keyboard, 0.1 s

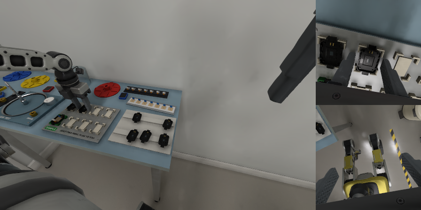R 184 73 81, 0 100 0, 91 0 -42, 110. L -339 378 409, 0 100 0, 97 0 -23, 44. Base. Head 25 42. Camera 407, 0 67 74, 100 0 0

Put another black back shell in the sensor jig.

L> z5
